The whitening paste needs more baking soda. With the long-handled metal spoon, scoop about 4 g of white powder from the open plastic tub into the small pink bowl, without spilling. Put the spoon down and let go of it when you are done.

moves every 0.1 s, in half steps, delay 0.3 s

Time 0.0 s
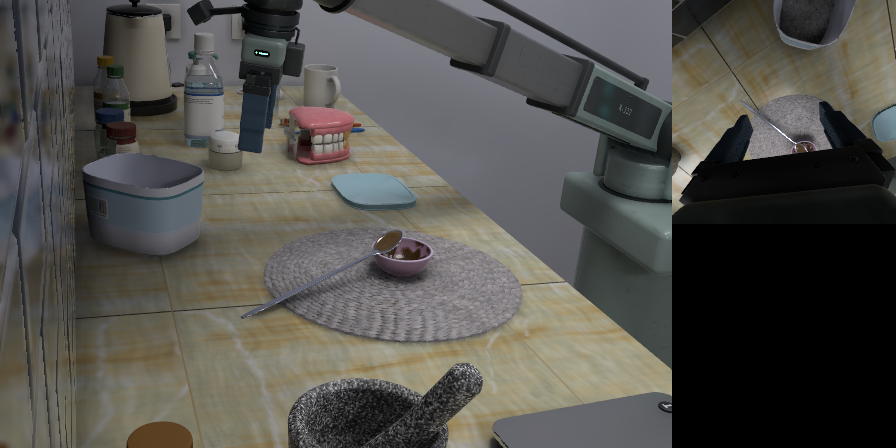C521 R479572507491600503504497600094e503523521

hold
R502500496500504500500
R502500492497510501500
R504500486497518503500
R507502481495528502500
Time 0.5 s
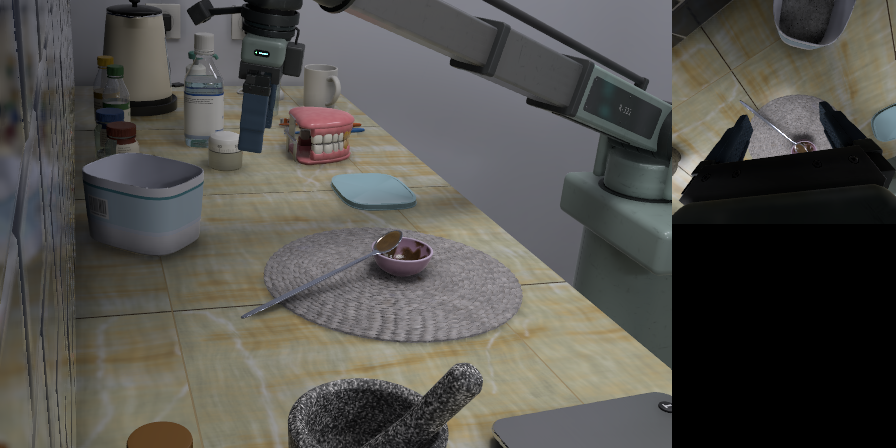C521 R479572507491600503505497600094e503523520

R507502475492534503500
R505504474492536503500
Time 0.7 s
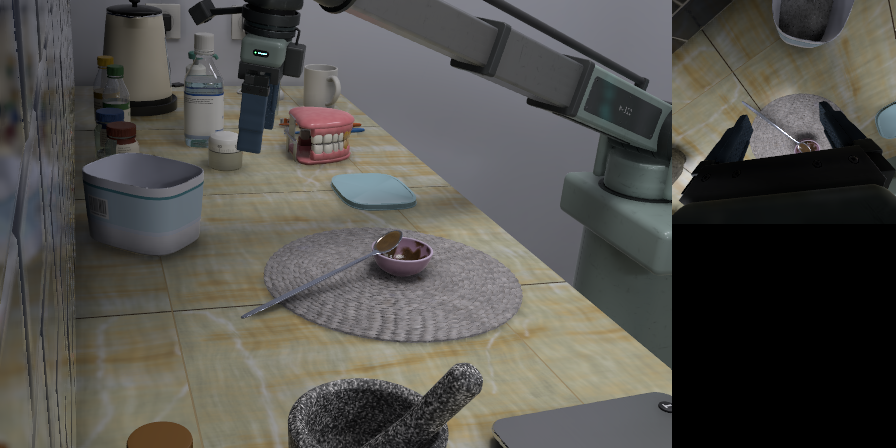C521 R480572506490599502511499599094e504523520

R507504475492538503500
R507506475493538501500
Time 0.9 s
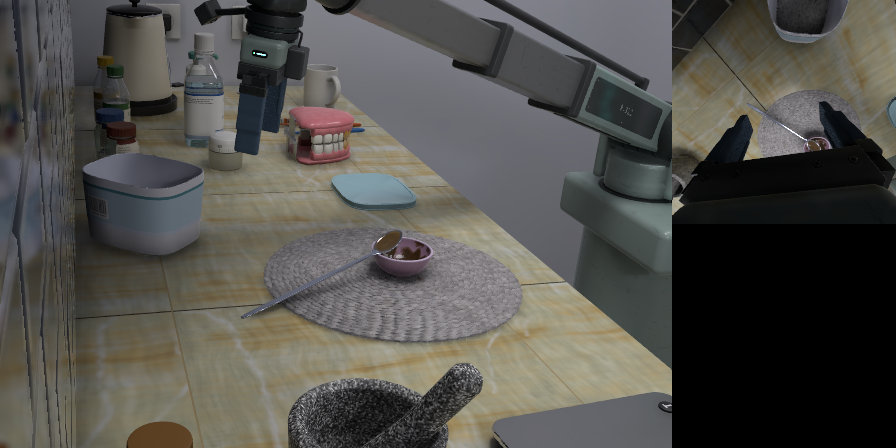C521 R480572503489599501523502597094e505523518

R507506475493536501500
R507510475493536501500
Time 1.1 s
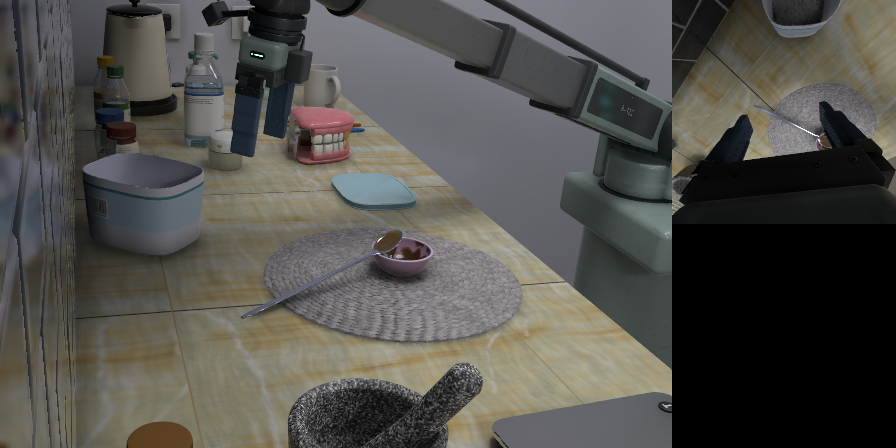C521 R481573500488599499536505593094e506524516

R508510477491536500500
R506512477491538500500
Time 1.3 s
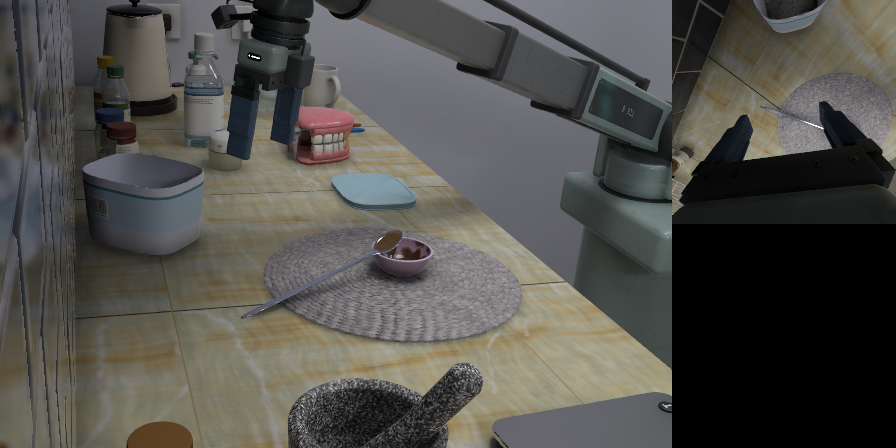C521 R482574498488599499549507587094e507525514

R505514480493536501500
R507518481494536499500
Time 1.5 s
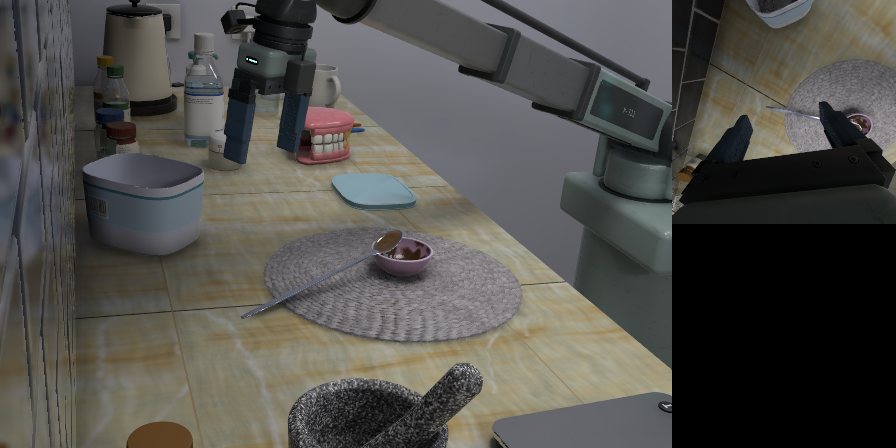C521 R483575495487599497560510579094e508526513

R505520485492536498500
R505522485492536498500
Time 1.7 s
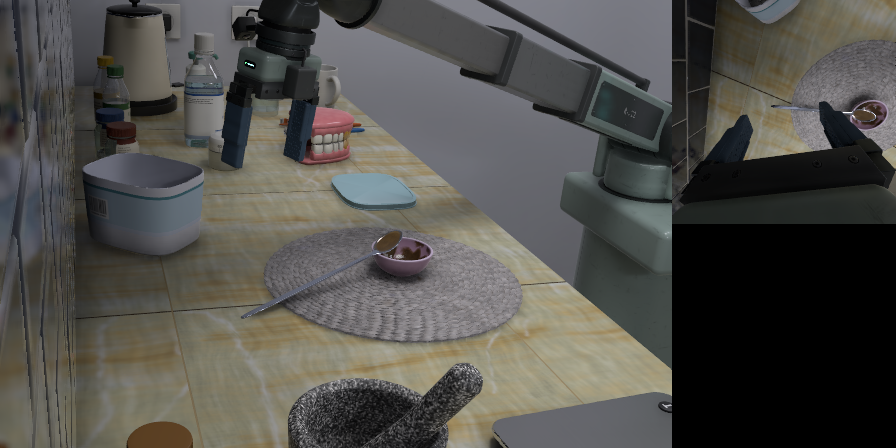C521 R483576493486599496571512570094e509527511

R504522486492538498500
R503524488492538498500
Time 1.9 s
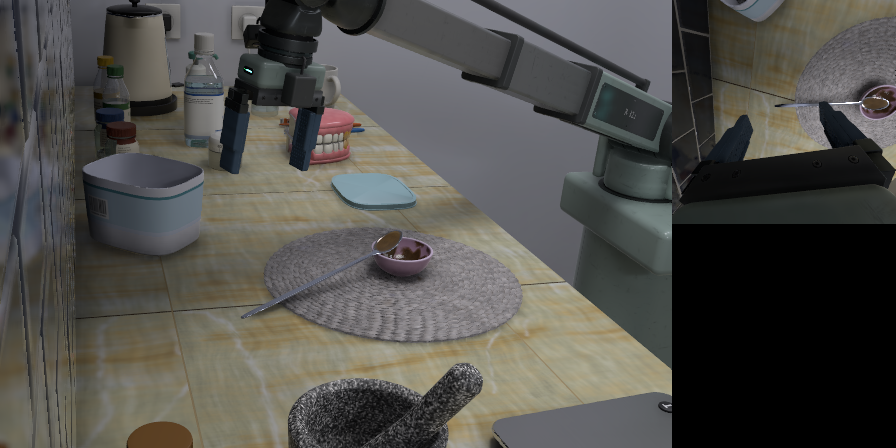C521 R484578491486599495579514559094e509529510

R502524492494536499500
R503524493495536497460
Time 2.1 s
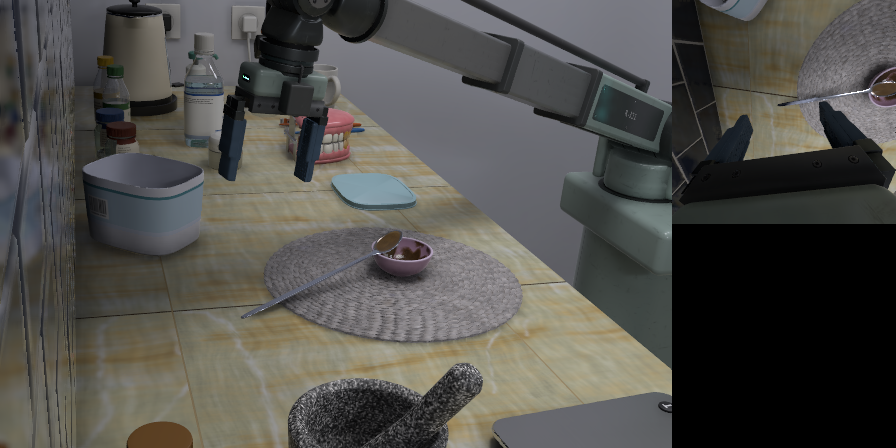C521 R484581490486599494587515547094e510531509

R503522493493536497460
R502524492492536498460
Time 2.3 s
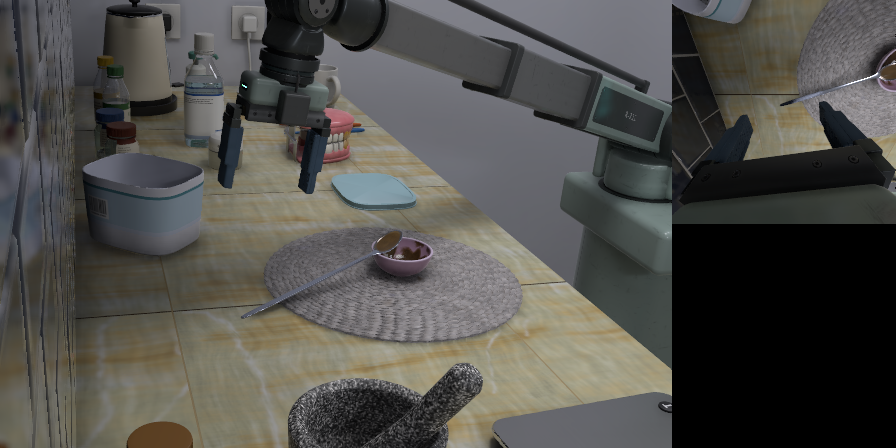C521 R485584488486599494594515531094e510534509

R502524492492536498500
R502524492493538497460
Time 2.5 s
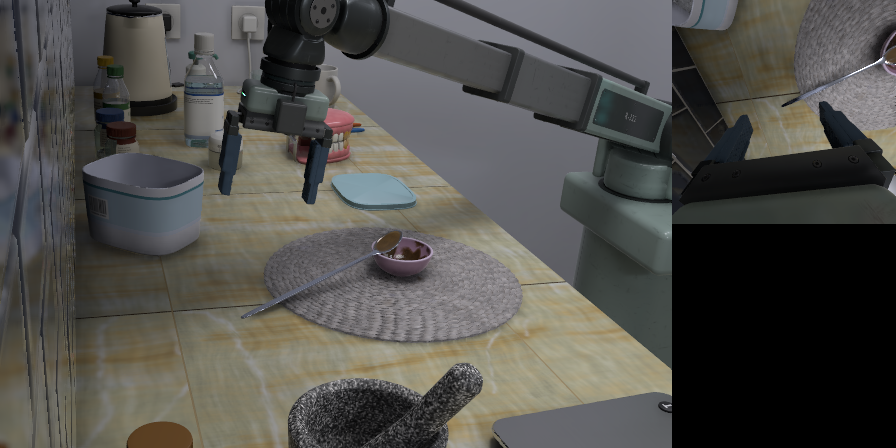C521 R485586488486599493597515521094e510536508

R502524492493538497460
R502524490493536497460
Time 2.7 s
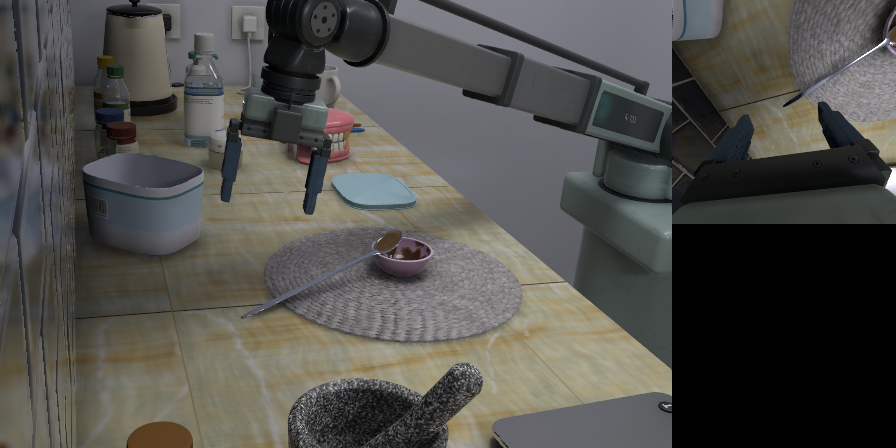C521 R485588487486599492599515507082e511538508

R503524493493536497466
R503524493493536497500
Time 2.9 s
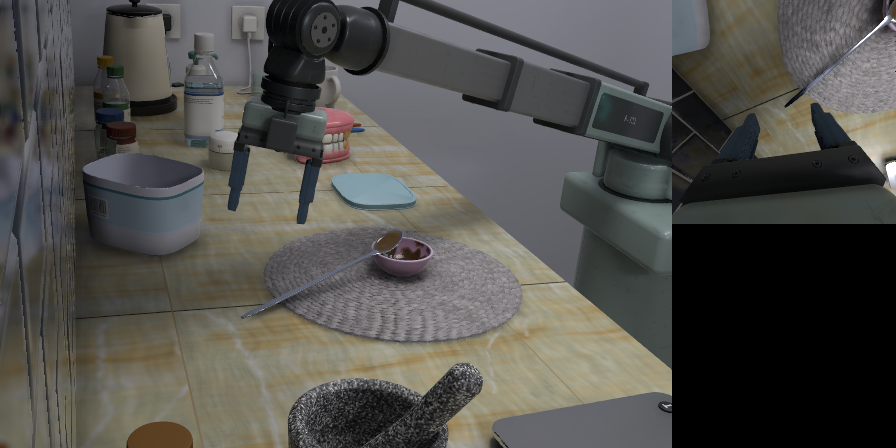C521 R485592486486599491599513489059e511541508

R503524493493536497500
R502524490493538497500
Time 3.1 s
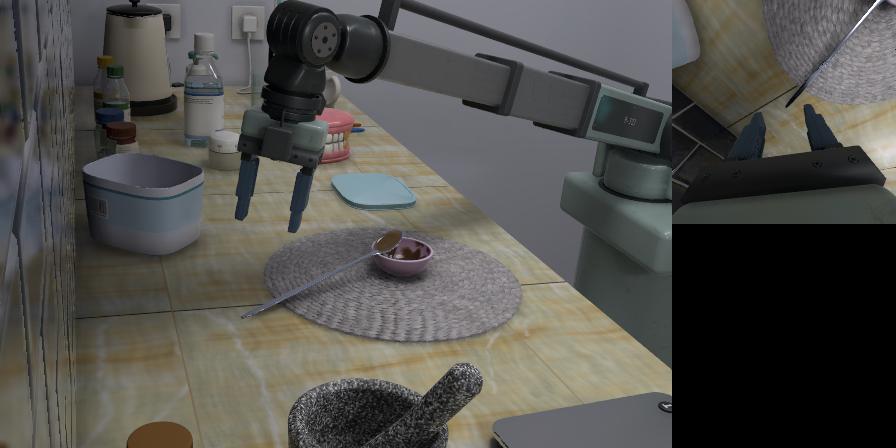C521 R486594485486599491597512479046e511543507

R502522492493538497500
R502522492493536497500
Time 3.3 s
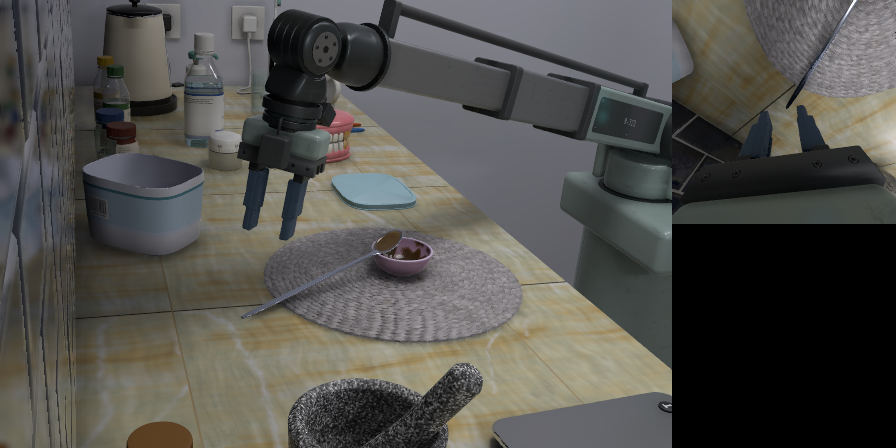C521 R486596484486598490593510466030e512545507

R502524492493536497500
R502524490493536497500
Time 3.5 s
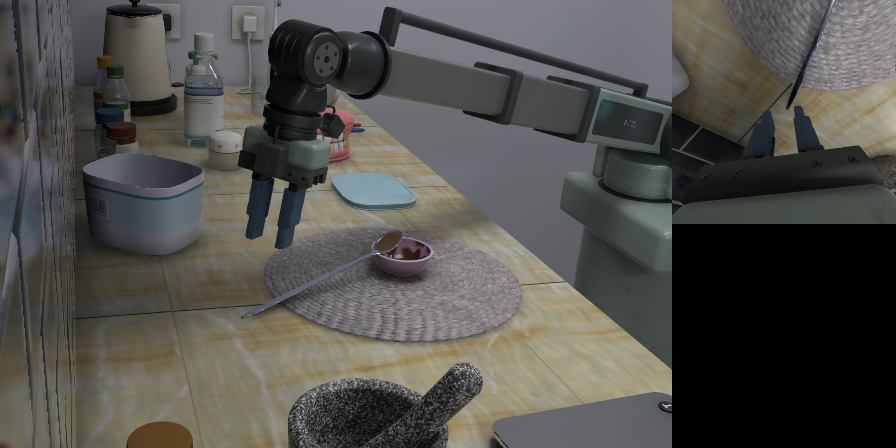C521 R486599483486598489586507450030e512548506

R504524491494536495500
R503524493494534495500
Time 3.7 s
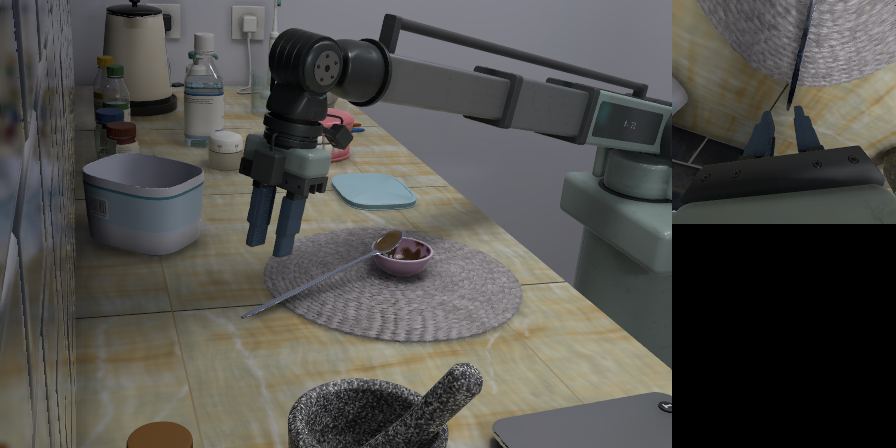C521 R486602482485598489578505438030e512550506

R502526492495524497500
R502526490
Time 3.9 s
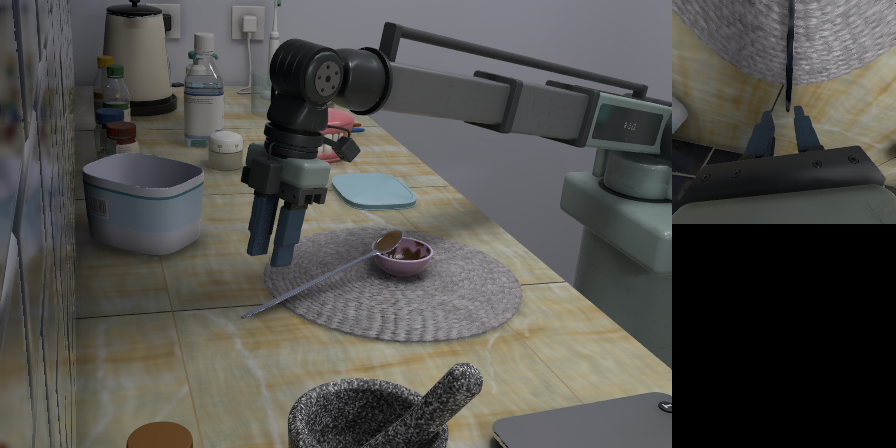C521 R487604481486598488570502428030e513552505

R503520493500502500500
R502510496
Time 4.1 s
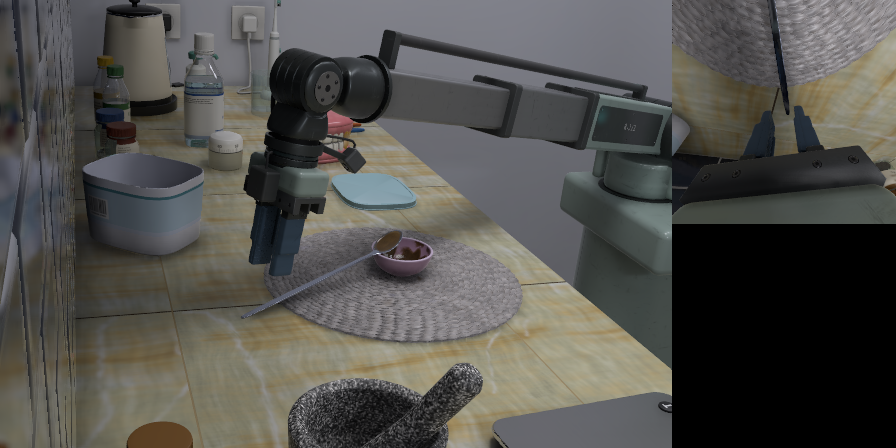C521 R487607481486598488564500424030e513555505

hold
hold
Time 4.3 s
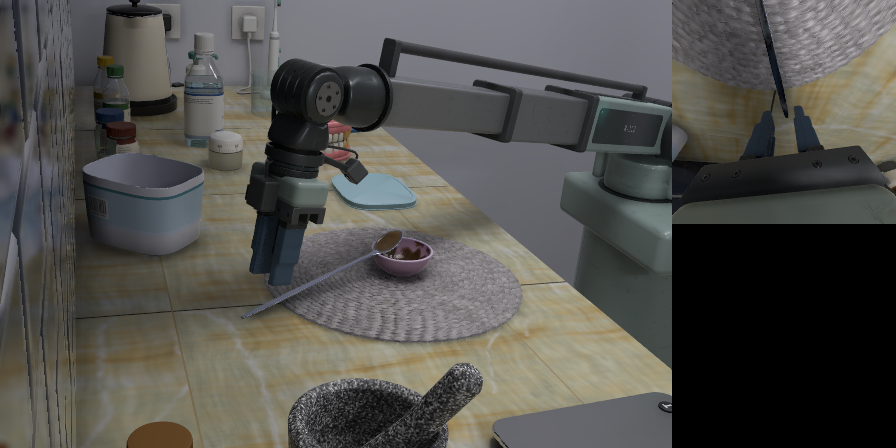C521 R487609480485598488564500423030e513557504

R500502500500500500494
R500516500
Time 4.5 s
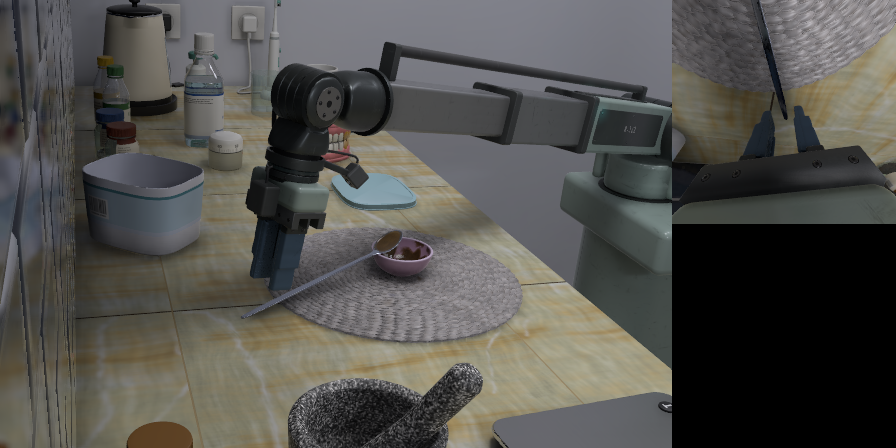C521 R487609480485598488564500423030e513557504

R499530502
R497538501
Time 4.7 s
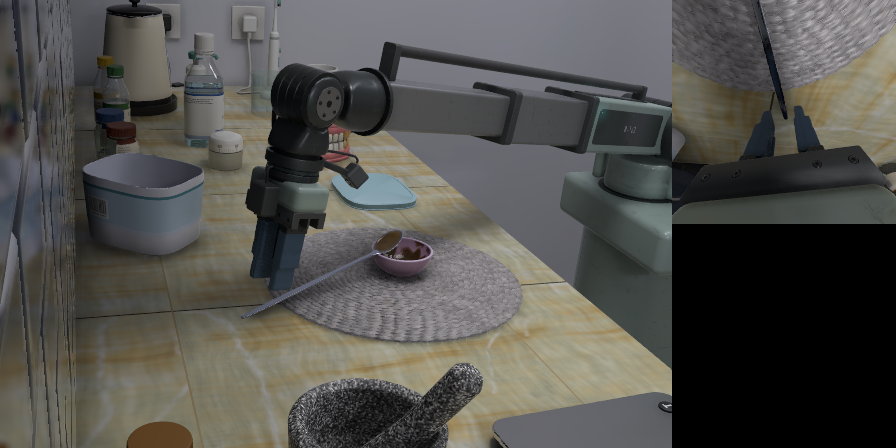C521 R487609480485598488564500423030e513557504

R497538501
R500528500
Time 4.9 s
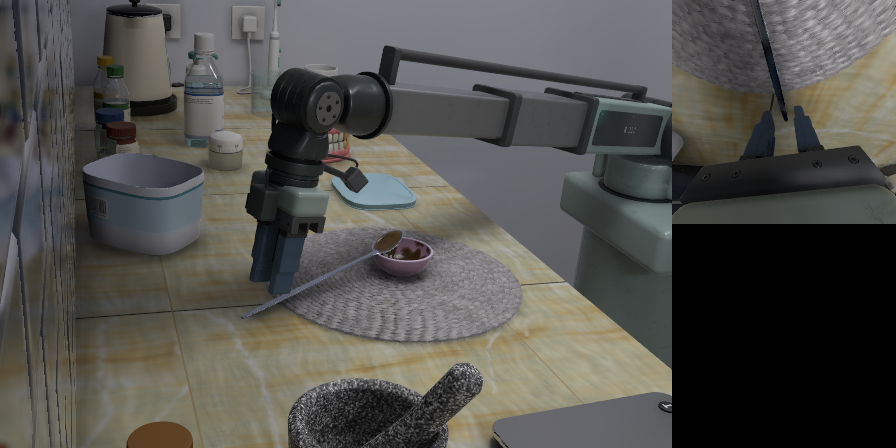C521 R487612480485598488564500423026e513560504

R500516500
R500508500
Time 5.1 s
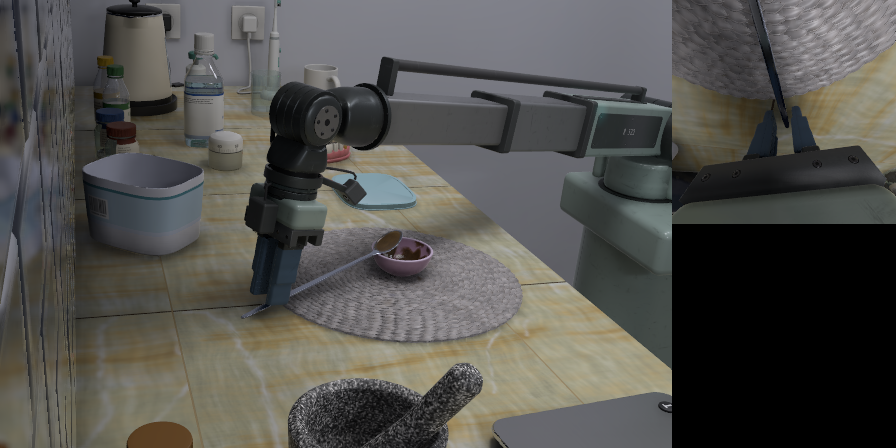C521 R487617480485598488564500423024e513564504

R500506500500500500476
hold
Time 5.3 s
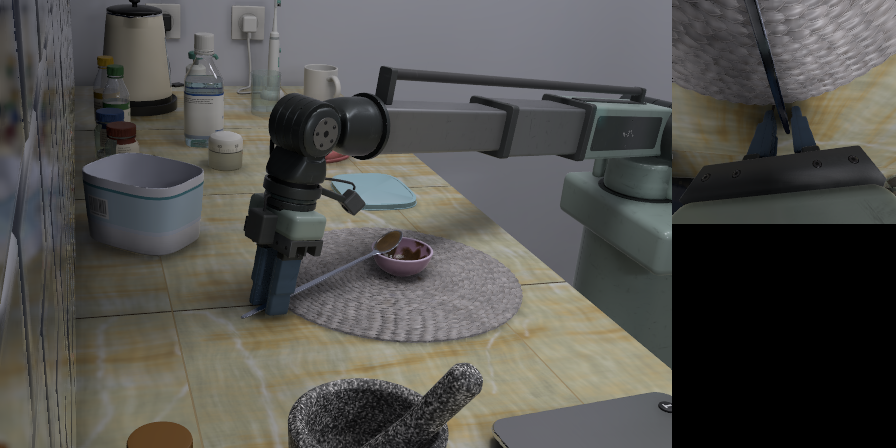C521 R487618480485598488564500423024e513565504

hold
hold
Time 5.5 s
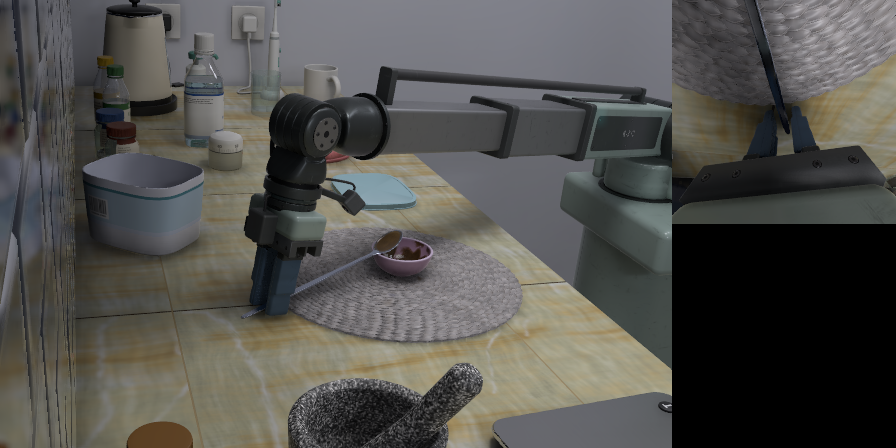C521 R487618480485598488564500423024e513565504

hold
hold
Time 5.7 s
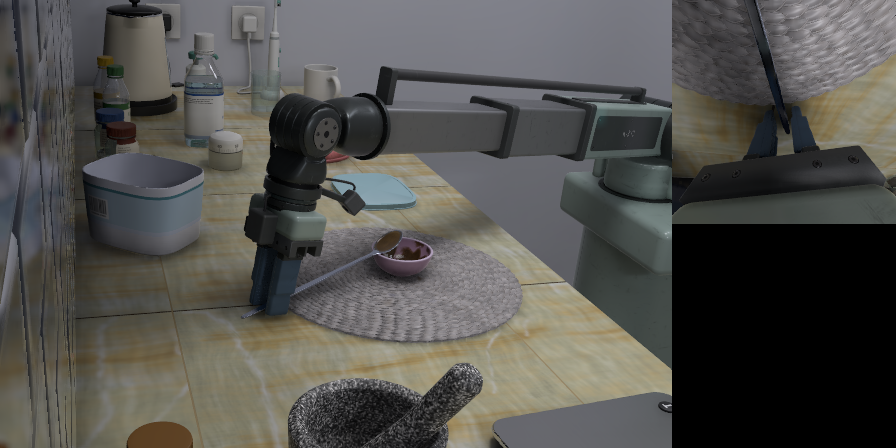C521 R487618480485598488564500423015e513565504

hold
hold
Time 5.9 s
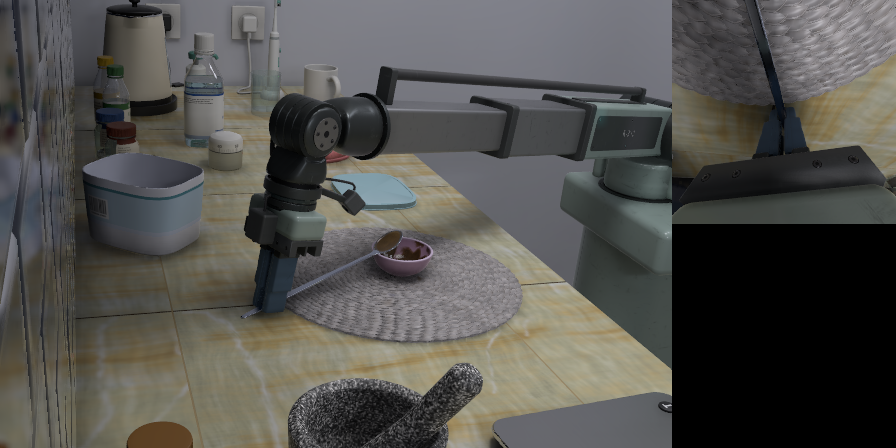C521 R487618480485598488564500423009e513565504

R498492499
R496474498499498502500
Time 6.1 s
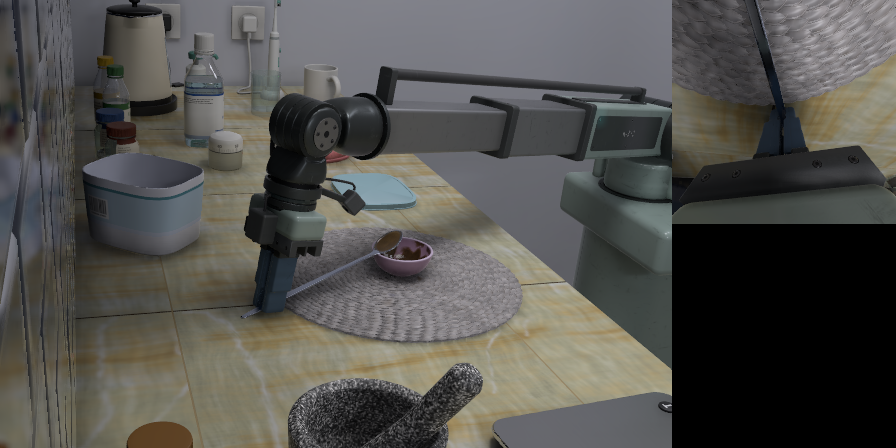C521 R487618480485598488564500423008e513565504

R489442495497492505500
R482420492494484508500
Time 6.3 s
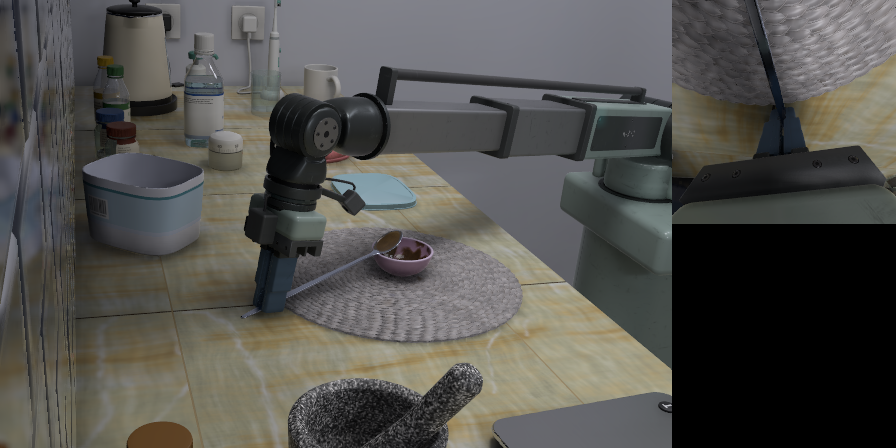C521 R487618480485598488564500423008e513565504

R475410488490476511500
R471418487488472512500
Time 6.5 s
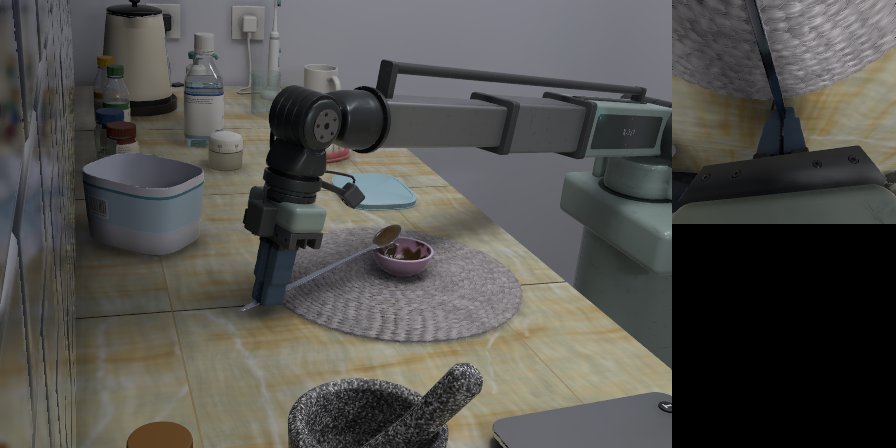C521 R485610479483598486567501426008e513560504

R470424488485470513500
R473434492485470513500
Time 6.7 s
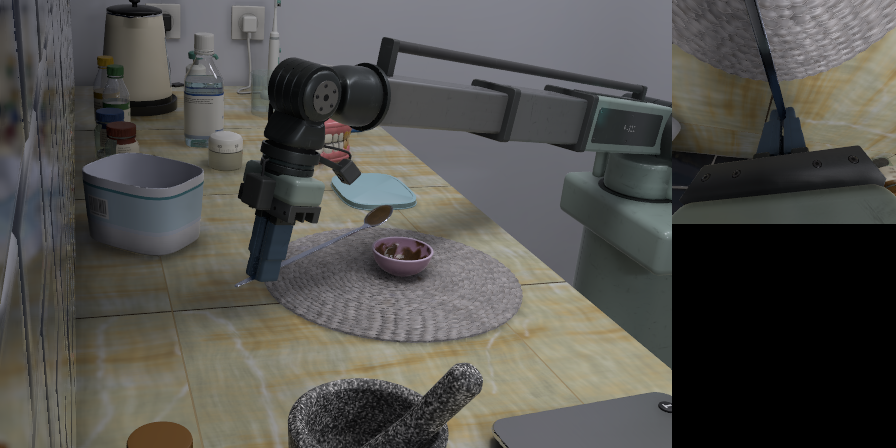C521 R483603478481597482572501430008e512552506

R477438494486468511500
R478440496484468510500
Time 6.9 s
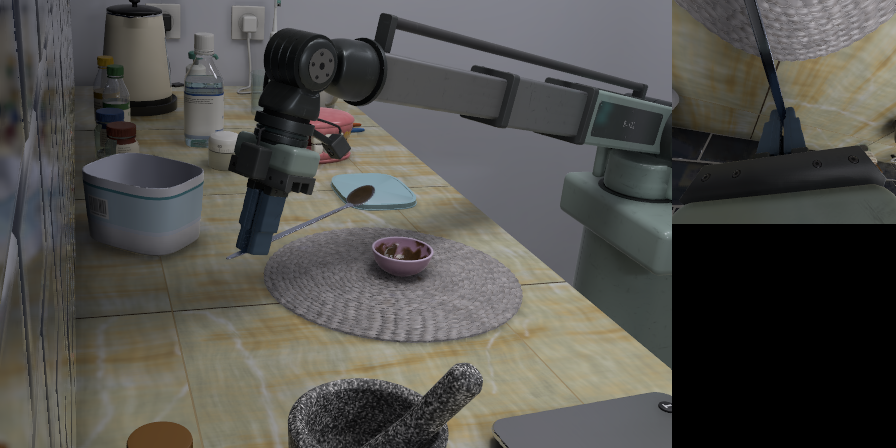C521 R479593477479594473581501441008e510546508

R477444498482470509500
R476446500482470509500
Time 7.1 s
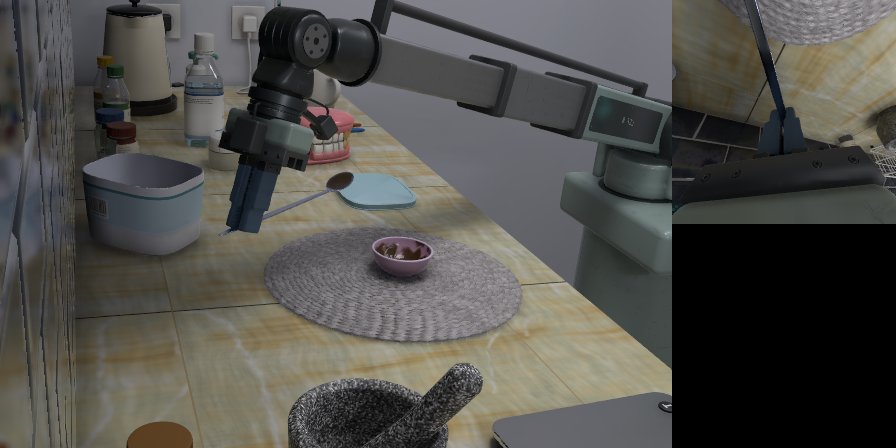C521 R478588476479592467586502448008e508541511

R476450500483470508500
R474452503481470507500
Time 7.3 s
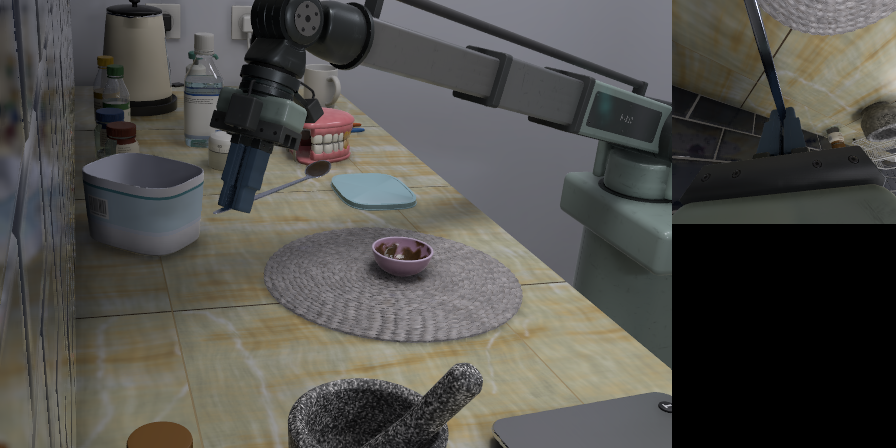C521 R475581476479589459591502459008e505537515

R472456503480470506500
R471458506480470504500
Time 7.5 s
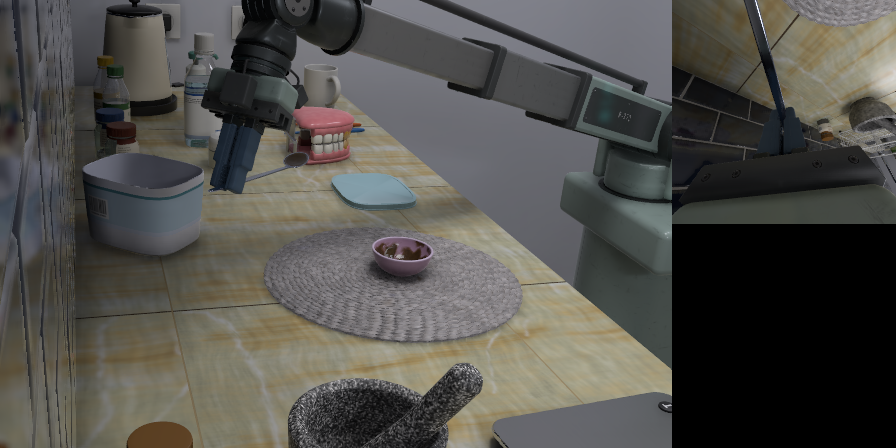C521 R472575476483584449596503472008e501534519

R472460509481470502500
R470462513481470502500
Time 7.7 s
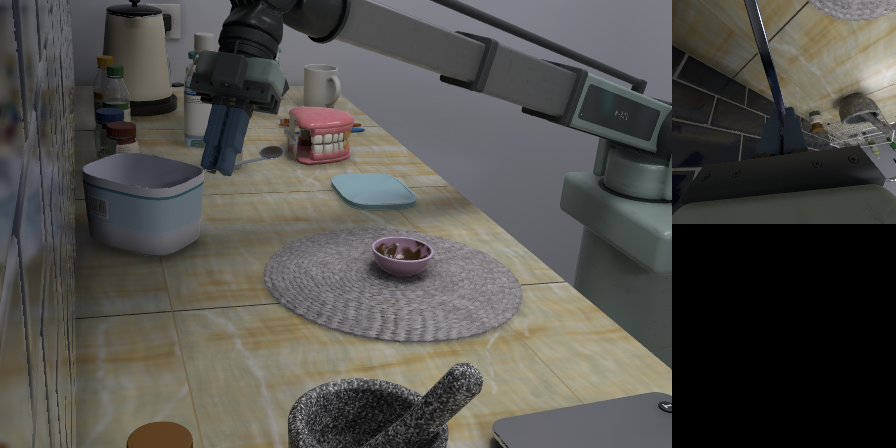C521 R469570476487580441598503482008e497532524

R469466514481470502500
R468468516482468501500
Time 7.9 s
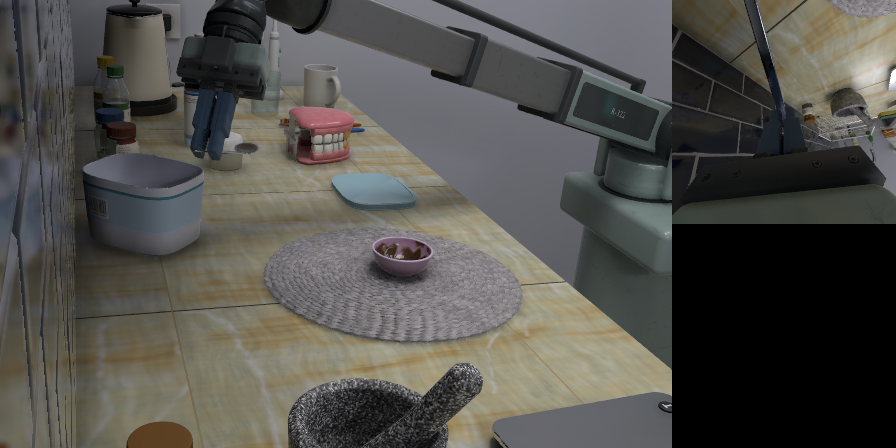C521 R466567477492577436600503491008e491530528

R471472515485468500500
R468478516486470498500
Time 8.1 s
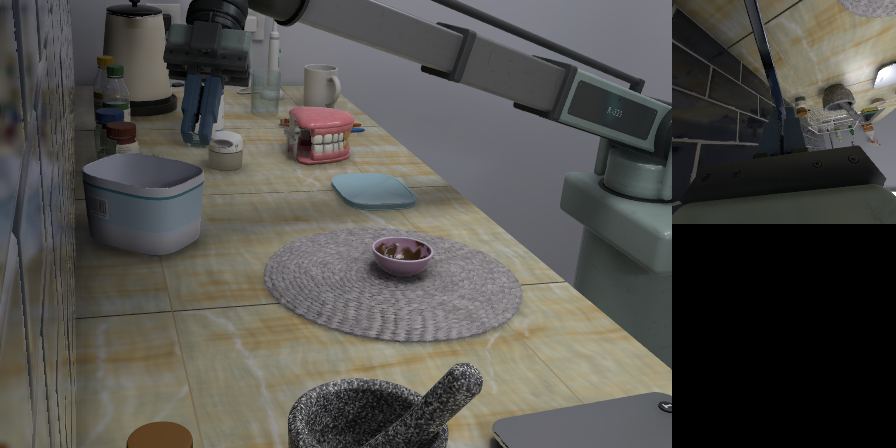C521 R463563479498572430600504502008e484529532

R470492517484470497500
R472506518482474496500
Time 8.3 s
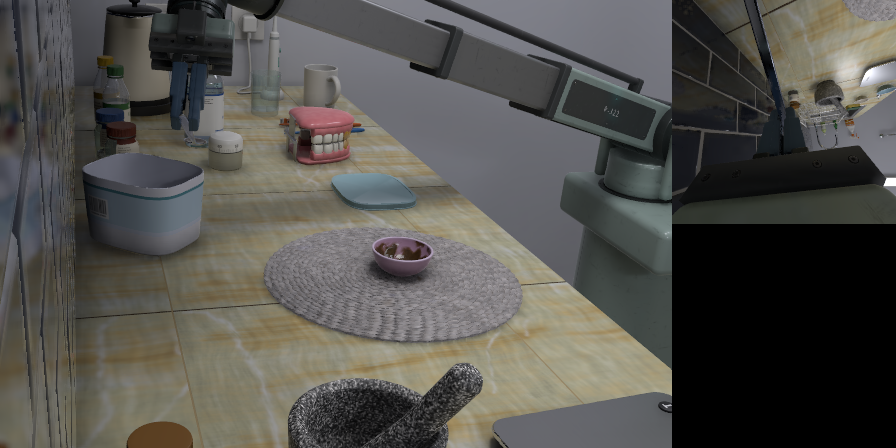C521 R459559481509567426599504516008e476528535

R483514514486484496500
R491518509491492496500
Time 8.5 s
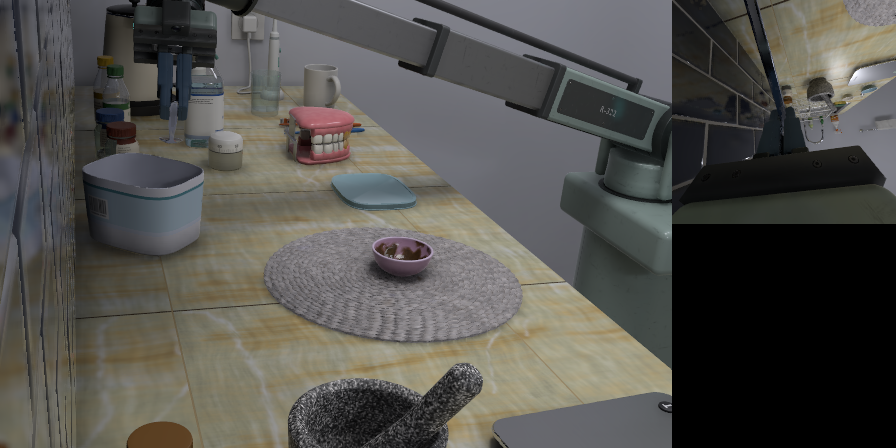C521 R457559482516563424597504524008e468529538

R498512504
hold
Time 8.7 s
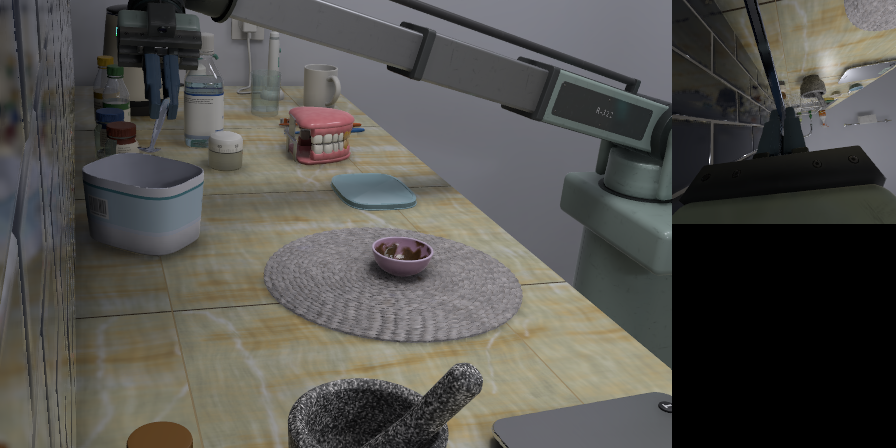C521 R454561484523558422595504531008e463533541

hold
R500500500
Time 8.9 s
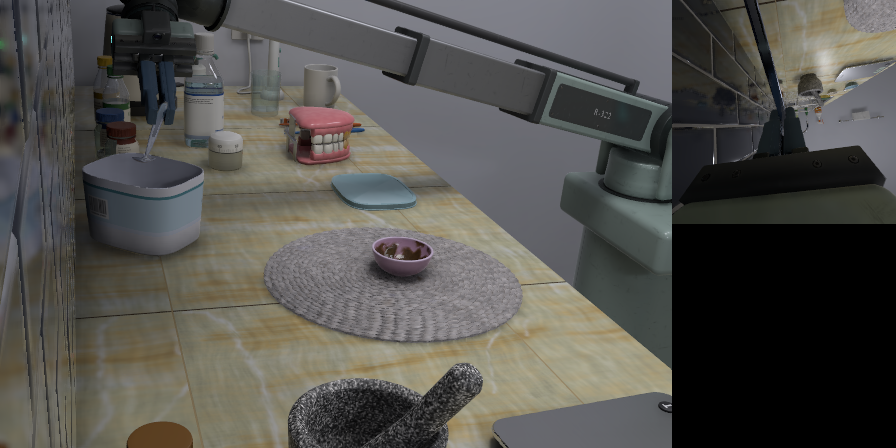C521 R454562484524556421595504532008e461535542

hold
R499498506494500499500
R496498514486500496500
R490500526477500492500
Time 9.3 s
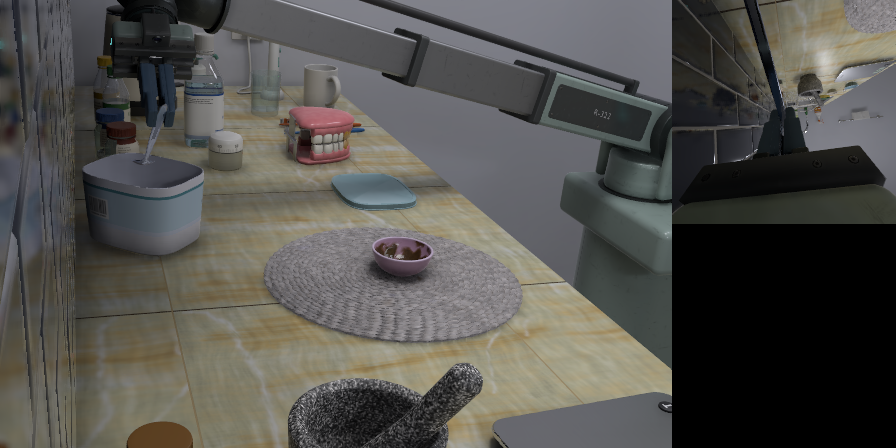C521 R454562484524557421595504532008e462535542

R486504535470500488500
R484514543468500488500
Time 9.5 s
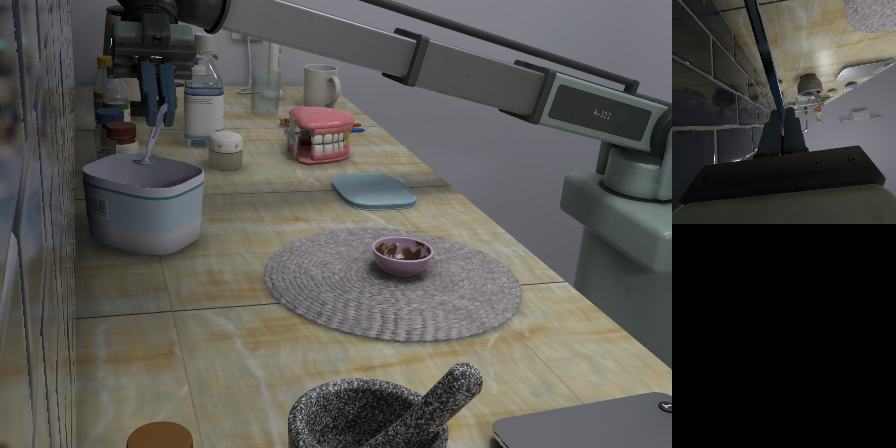C521 R454561485524554419595505532008e461537544

R484522543468500488500
R486530540474500490500
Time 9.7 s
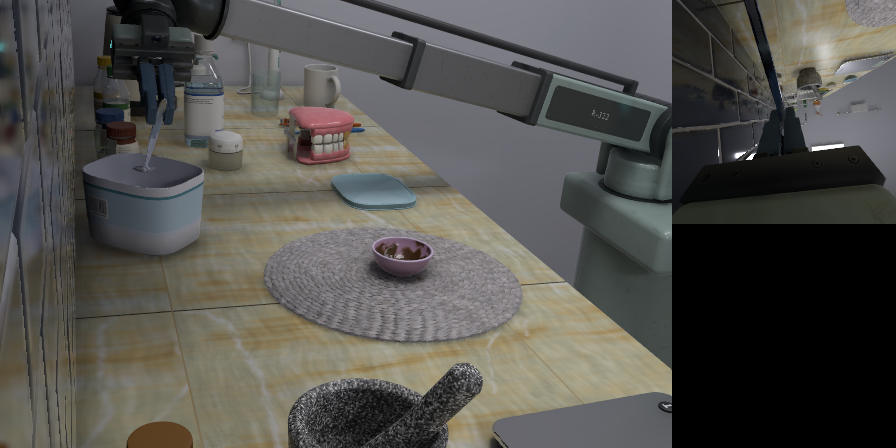C521 R453562488526546415595504531008e459543550

R489534533479500493500
R492536523
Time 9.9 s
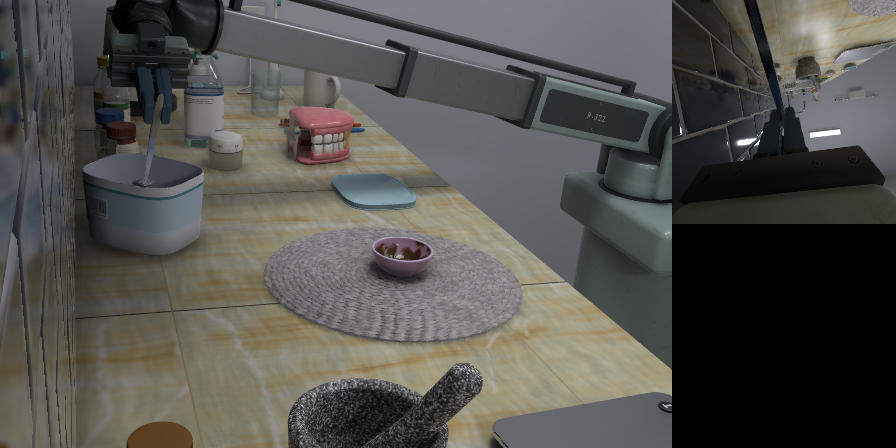C521 R451564494528531409595503531008e457551557

R494532513
R496528509505500503500
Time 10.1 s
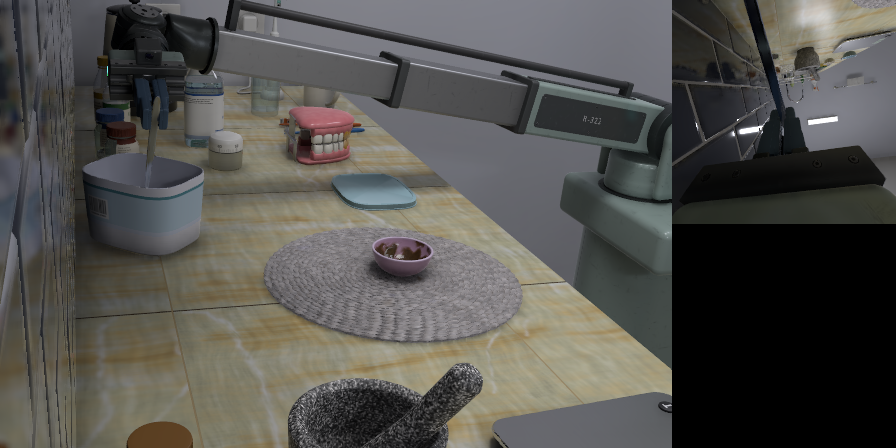C521 R450567497529524407595503530008e455559561

R498524510509500504500
R498520508513500506500
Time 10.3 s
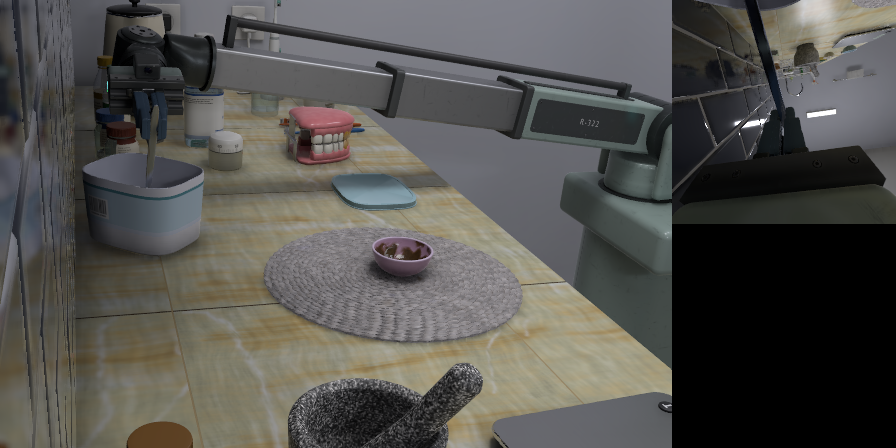C521 R449570499529521407595503530008e455563563

R497522505515500505500
R498522504515500505500
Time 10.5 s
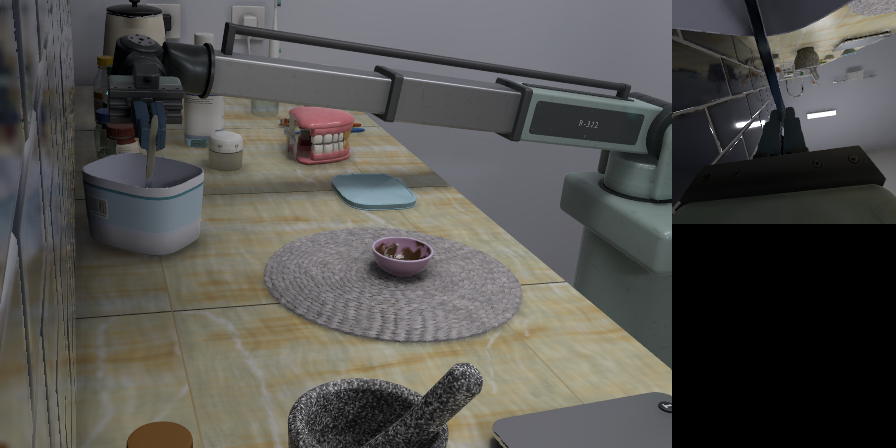C521 R448574500529524407595503530008e455563563

R498524504515500505500
R498522504515500505500
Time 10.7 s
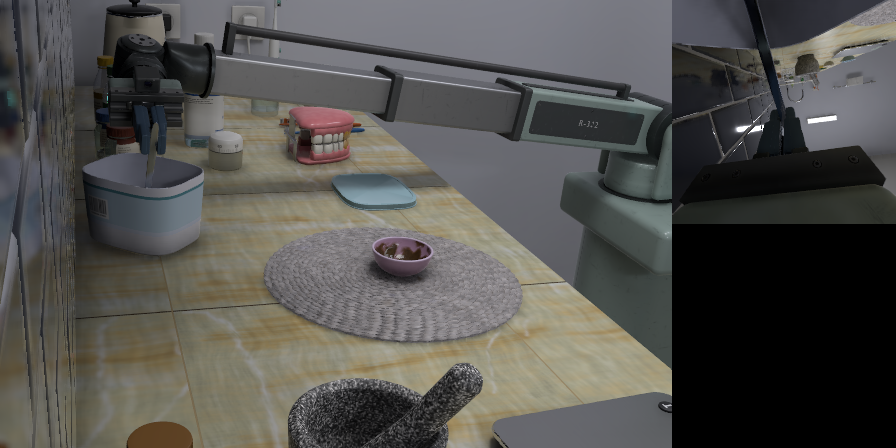C521 R448576501528528408595504530008e455563563

R498520504515500505500
R500514500513500506500
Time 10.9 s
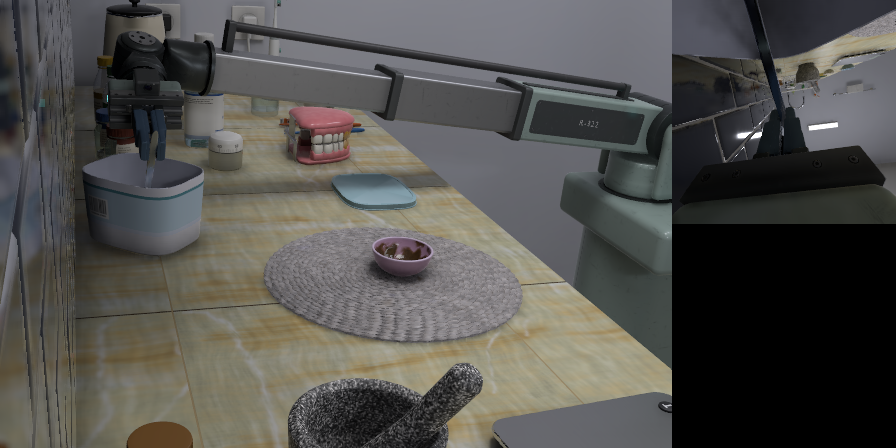C521 R448578501528534410595503531008e455562563

R502508496513500506500
R504504491515500505500
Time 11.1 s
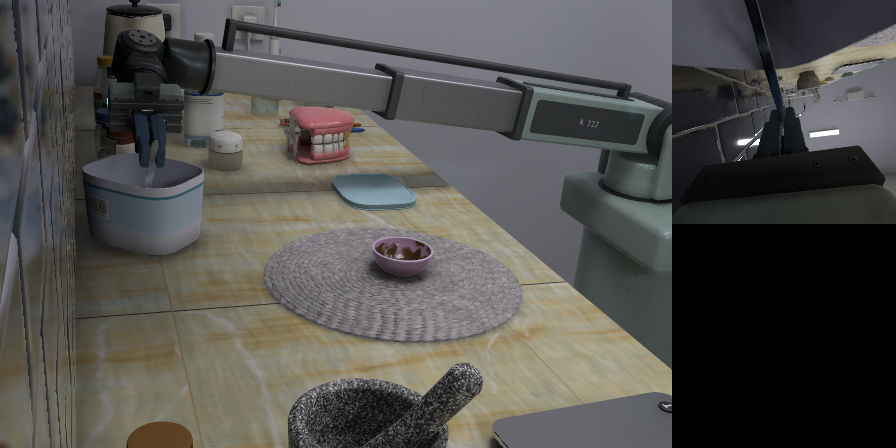C521 R448580502527539412595503531008e455561562

R506500487517500506500
R506500483521500507500
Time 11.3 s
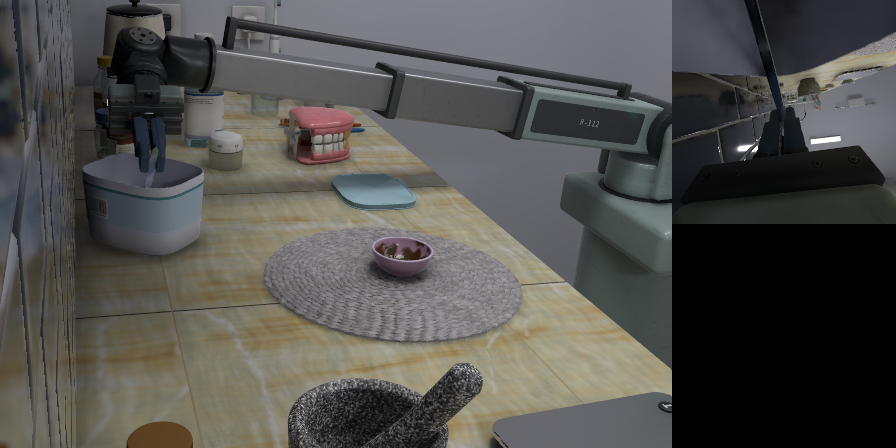C521 R448582502526544414595504531008e456560561

R507502479524500509500
R510508474530500512500
